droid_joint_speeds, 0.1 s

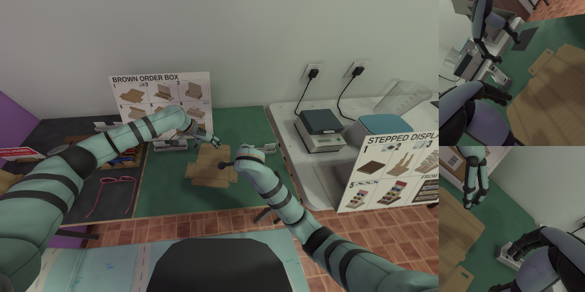R joints 26 11 -33 115 25 -119 88, 476 -92 813, 8 -2 -100, 98 -19 8, 49, tips 12 8 105, 17 69 105, 3 70 105. L joints 64 38 -60 79 108 -64 -35, 546 54 802, 9 0 -100, 2 100 0, 81, tips 13 11 103, 18 -89 104, 3 -90 105. Torso joints 220. Base. Head 0 45. Camera 166 -4 1337, 58 0 -81, 0 -100 0

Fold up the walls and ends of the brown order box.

[0.08, 0.04, 0.04, -0.17, 0.06, 0.13, -0.03, 0.40, 0.000, 0.000, 0.000, 0.000, 0.000, 0.000, 0.000, 0.000, 0.000, 0.05, -0.15, 0.01, -0.29, 0.10, -0.07, -0.13, 0.00, 0.000, 0.000, 0.000, 0.000, 0.000, 0.000, 0.000, 0.000, 0.000, 0.000, -0.194, 0.042, 0.30, 0.00, 0.00]
